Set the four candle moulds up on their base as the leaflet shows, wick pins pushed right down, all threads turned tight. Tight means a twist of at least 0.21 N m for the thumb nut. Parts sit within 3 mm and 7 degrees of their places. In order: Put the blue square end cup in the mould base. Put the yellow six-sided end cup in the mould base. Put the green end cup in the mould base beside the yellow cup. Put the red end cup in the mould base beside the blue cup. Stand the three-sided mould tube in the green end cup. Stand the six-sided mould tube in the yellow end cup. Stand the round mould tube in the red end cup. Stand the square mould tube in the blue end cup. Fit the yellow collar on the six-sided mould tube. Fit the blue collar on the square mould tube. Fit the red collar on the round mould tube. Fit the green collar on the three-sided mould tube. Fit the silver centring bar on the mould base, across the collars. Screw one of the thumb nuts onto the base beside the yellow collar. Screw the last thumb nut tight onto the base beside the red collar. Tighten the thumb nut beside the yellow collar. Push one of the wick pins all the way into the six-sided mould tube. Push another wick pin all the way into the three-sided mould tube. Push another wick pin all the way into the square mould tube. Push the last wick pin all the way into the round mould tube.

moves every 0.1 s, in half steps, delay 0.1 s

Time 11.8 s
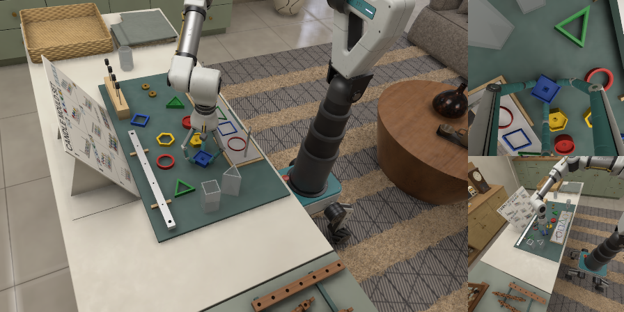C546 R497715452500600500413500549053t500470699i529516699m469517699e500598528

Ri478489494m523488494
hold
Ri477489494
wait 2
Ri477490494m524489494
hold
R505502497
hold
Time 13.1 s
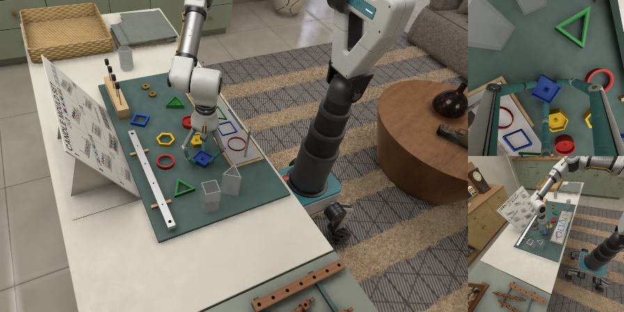C546 R498715451500600500413500549051t500471699i528516699m470517699e500598528

R509458513500510500500
R520438537498522501500
R533432564500532500500e488440573
R547442589500540500500e486448591
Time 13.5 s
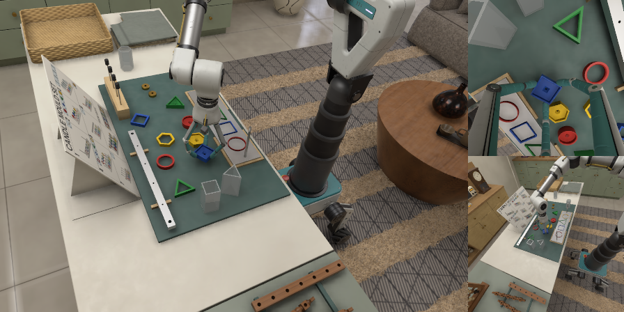C546 R499708454500600500416500555051t500471699i528516699m470517699e499594531

R555454605502544499500e486456603
R559472615502546499500
R561488618502546499500e491480606
R559508615502546499500e492494601
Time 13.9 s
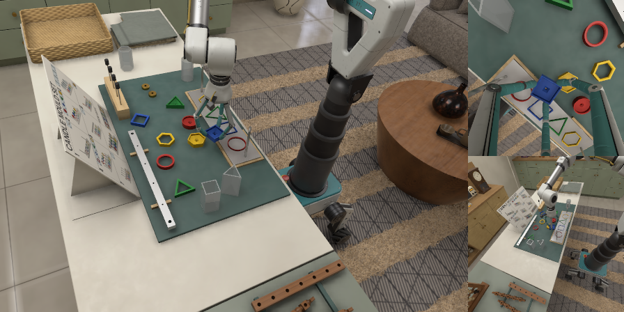C546 R507701471500600500432500573051t500471699i528516699m470517699e497586546

R555524605502544499500t500512497i476491493m524490493e491522595
R543538579502538499500e491540573
R531546551502528499500
R518540527502518499500
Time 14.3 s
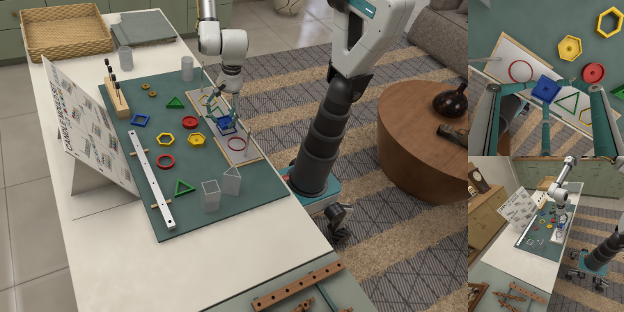C546 R515705487500600500450500587051t500471698i528516699m469517699e496588560

hold
Ri476491493m525491493
hold
hold
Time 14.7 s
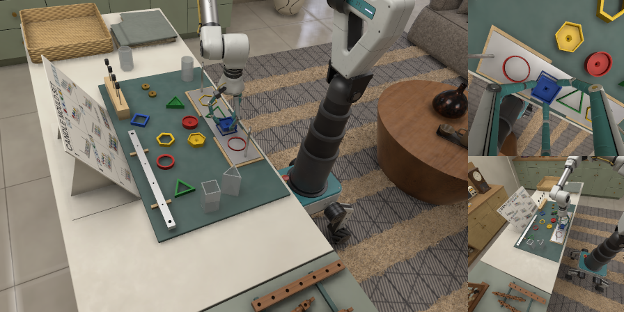C546 R517708489501600500455500589051t500472698i528516699m470518699e495592562

Ri476492494
R502502499
R501506497501498502500
R501510497
R501514497499498503500
R502514499
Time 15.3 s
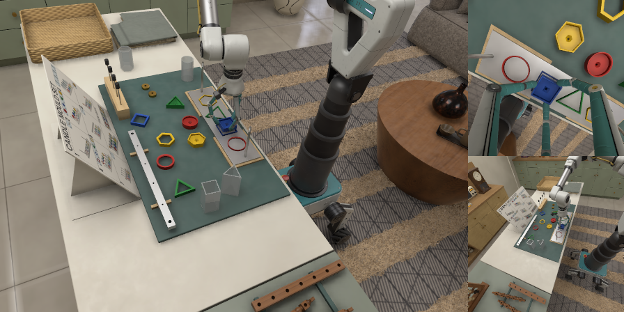C546 R517709489500600501455500589051t500472698i528517699m470518699e495592561

R502516499
R502514499
R502512499t500510498i475492493m525491493
hold
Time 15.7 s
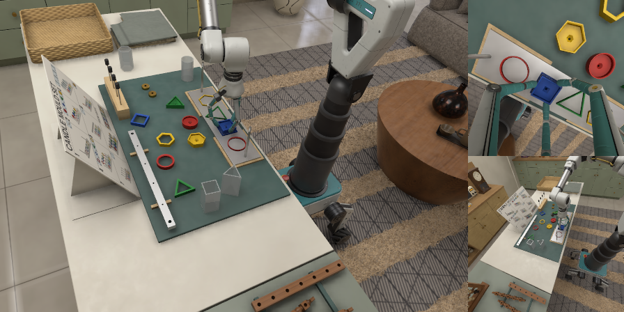C546 R516711489500600500454500589051t500472698i528517699m470518699e495594561

hold
hold
Rt500505499i488496497m513495497
Rt500501500i500500501m500500501
Rt500499500i501500500m499500500
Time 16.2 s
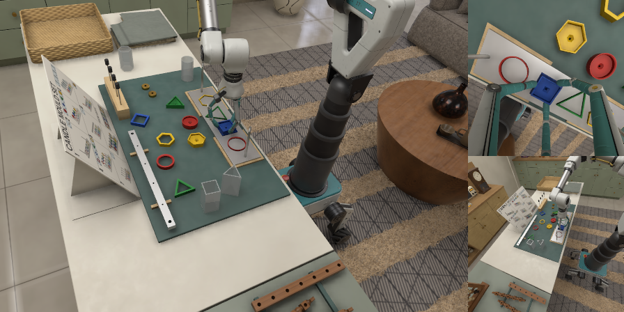C546 R516712489500600500454500589052t500472698i528517699m469518699e495594561

Rt500498500i501501500m499501500
Rt500498500i501501500m499501500
Rt500497500i502502500m498502500
Rt500490500i507504499m492505500
Rt500489501i506503500m493504500
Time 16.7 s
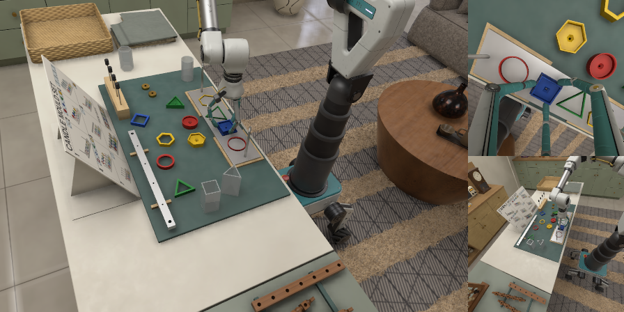C546 R516712489500600500454500589058t500469698i531518700m467519699e495594561

Rm496502500
Rm501499500
R502488499t500499500m502498500
R501466497
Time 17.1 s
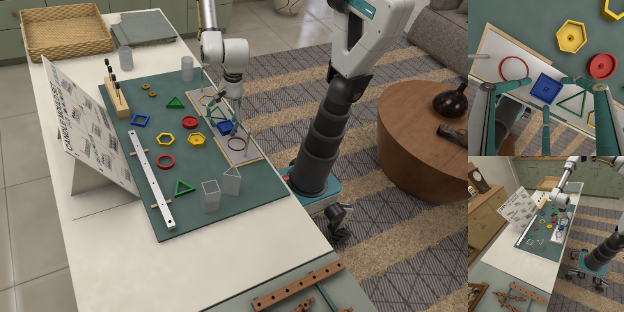C546 R516712489500600500454500589074t500458699i537522700m461523699e495594561

R485446488500504500500
R461434473500510500500
R431442454500518500500t500501500i499499500m501500500
R410462440500520500500t500506499i493495498m507496499e501492480
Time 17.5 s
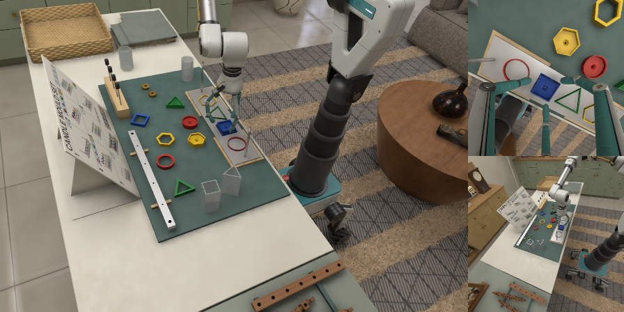C546 R514705487499600500456500590073t500457699i537522700m462521699e496591562

R400490432500522500500t500502500i498498500m502499500e499508462
R401520434500522500500t500504500i495497500m505498500e498522453
R418542444498520501500t500499501i502501501m499501501e496536454
R443554461498514501500
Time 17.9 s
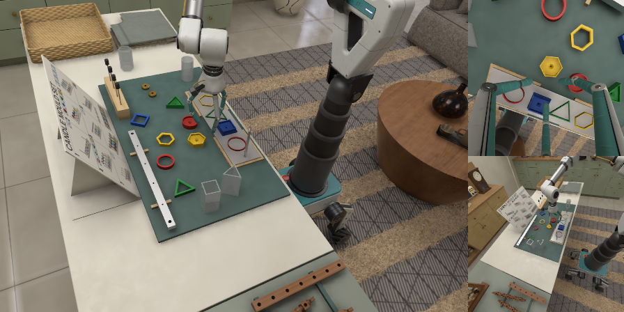C546 R499702478500600500467500594065t500461699i533519699m466520699e495591557

R468548478498508501500
R489534491i501501500
R497518495499502503500
hold
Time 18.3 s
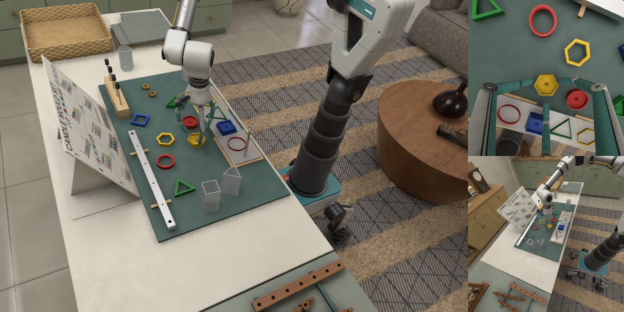C546 R491709473500600500473500596066t500461700i534519700m466520700e495597552

R502502499
hold
hold
R503512501500502500500
R501524502
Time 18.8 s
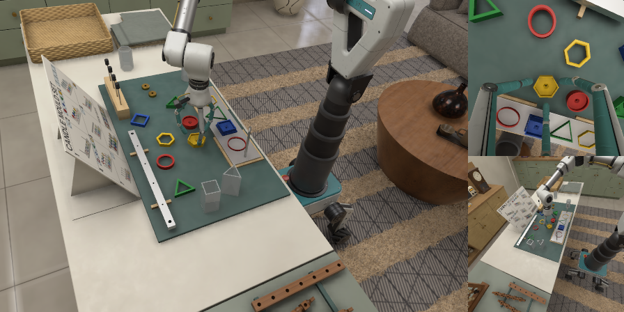C546 R491710473499600500473500596066t500461700i534520700m466520700e495597552

R501530502
R501528502
R503520501
hold
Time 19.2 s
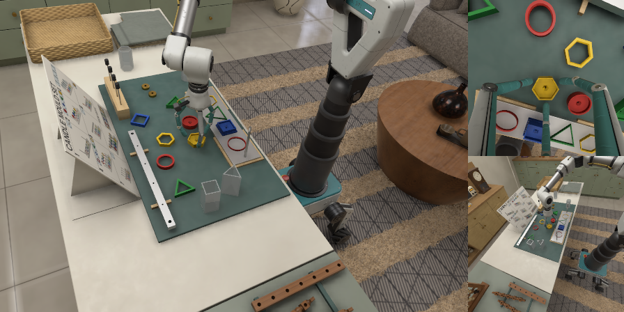C546 R491713473500600500474500597066t500461700i534520700m466520700e495600551

hold
Rt500503500i497499500m503498500
Rt500505500i496497500m505497500
Rt500505500i496497500
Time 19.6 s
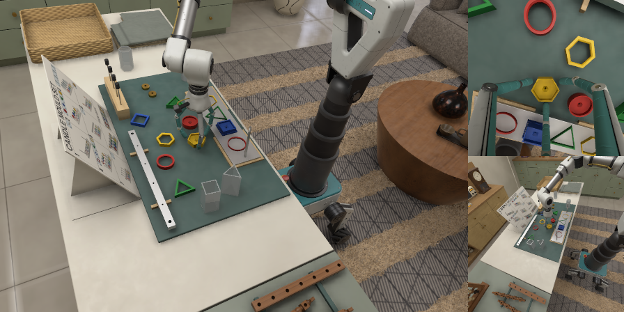C546 R491715473500600500474500597065t500461700i534520700m466520700e495600551

Rt500506500i496497500m505497500
Rt500506500i495498500m505497500
Rt500506500i495498500m505497500
Rt500501500i499500500m501499500
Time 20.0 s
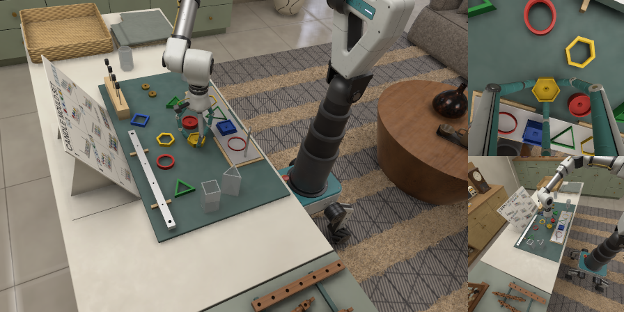C546 R491715473500600500474500597052t500468700i529516700m472517700e495600551

Rt500507498i492494498m510494497
Rt500513496i483490495m518489494
Rt500518495i478487493m523486493
hold
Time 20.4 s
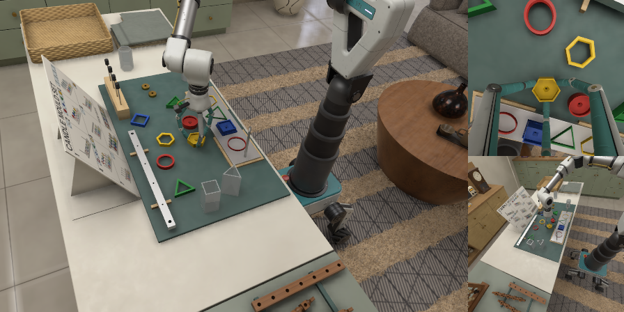C546 R491715473500600500474500597050t500470699i528516700m473516700e495600551

Ri478487493
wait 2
R503480505500504500500
R504460517500506500500
R507442543500512500500
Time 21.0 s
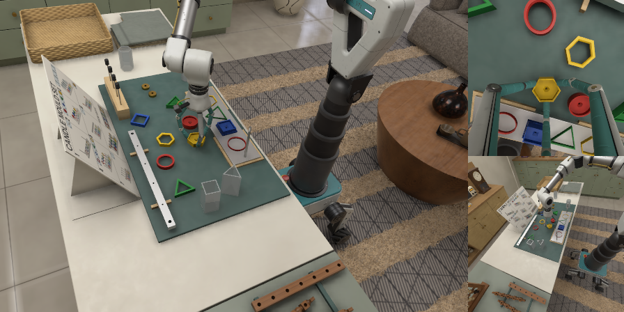C546 R491714473500600500474500597049t500470699i527516699m474516700e495600551

R512438573500516500500
R516444600500518500500
R518456618502520499500e513458618
R519470627502520499500e519472627
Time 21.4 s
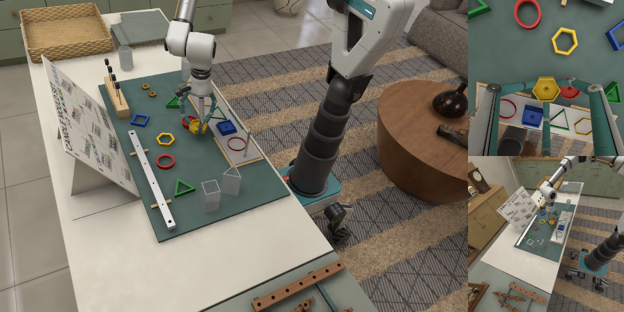C546 R492705483499600499482500598049t500470699i527516699m474516700e495594563

R520480628502520499500e524496642
R521492633502520499500e532512642
R519500631500520500500e540520644
R520514628502520499500e545536641
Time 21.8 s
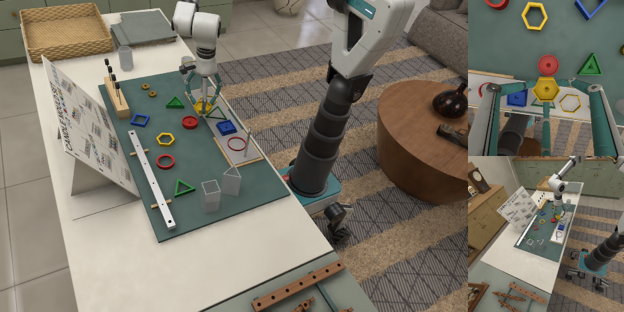C546 R495701503500600499492501600049t500470699i527516699m474516700e499591584

R518526618502520499500e549540626
R515540591502518499500
R511546560503514501500
R507536529
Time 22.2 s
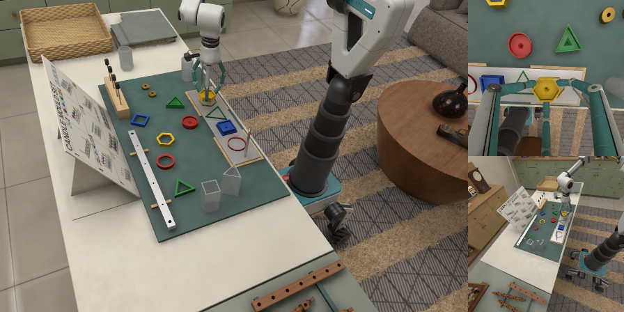C546 R497704522500600499503501600049t500470699i527516699m474516700e506597603

hold
hold
hold
hold
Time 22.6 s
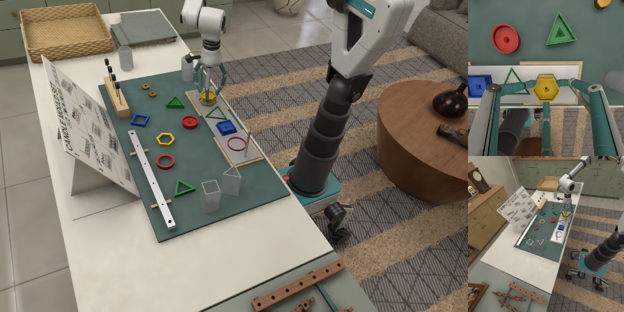C546 R498708526500600500507500600049t500470699i527516699m474516700e507599606

R502502499i478488493m521486493
R502506499498502501500
R503510501
R503514501
R503516501
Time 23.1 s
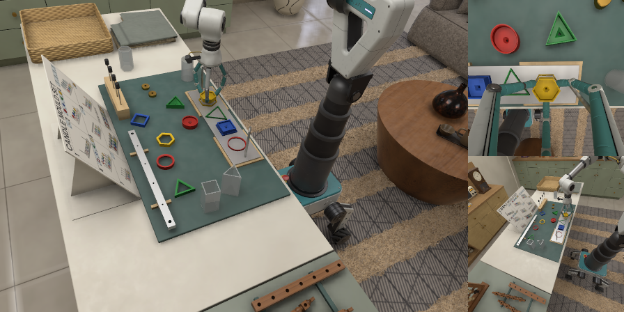C546 R498709526500600500508500600048t500470699i527516699m473516699e507600606

R502516499
R502516499
hold
hold
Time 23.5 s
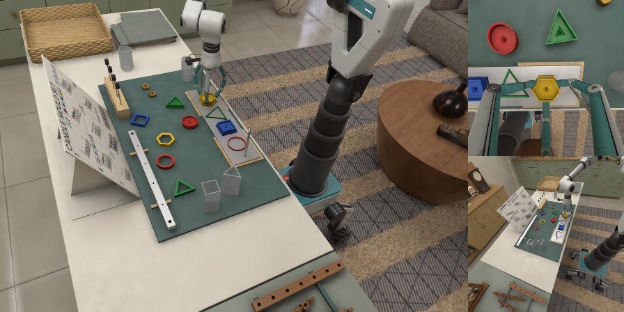C546 R498711526500600500508500600048t500470699i527516699m473516699e506601605

hold
R504504499t500513497i483490495m518489495
Rt500505499i493496499m507496499
Rt500499500i501500500m499500500
Rt500499500i501501500m499501500
Rt500498500i501501500m498501500
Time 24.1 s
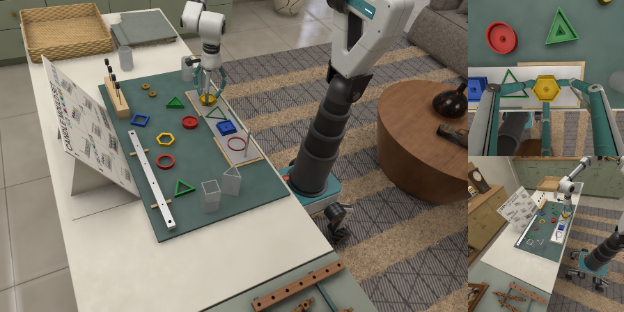C546 R498712526500600500508500600052t500469699i528516699m472517700e506601605

R502502499t500498500i501501500m498501500
Rt500495500i504502500m496502500
Rt500494500i505503500m495503500
Rt500495500m496502500
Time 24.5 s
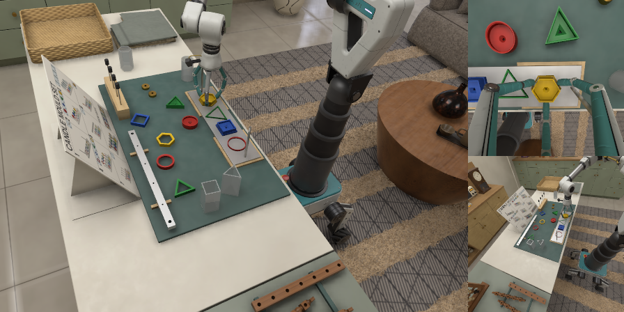C546 R498712526500600500508500600059t500465699i531518699m469518700e506601605

hold
R502498499
R502482499
R496464498500498500500
R470456491500494500500
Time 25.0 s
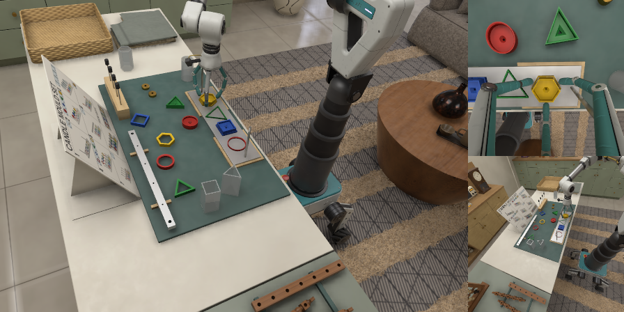C546 R498712526500600500508500600065t500461699i534520699m466520700e506601605

R437462484500490500500t500502500i498499500m502499500
R406474478500486500500t500504500i496497500m504497500e490486481
R388488476500486500500t500504500m504497500
R385500475500486500500t500504500i496497500m504497500
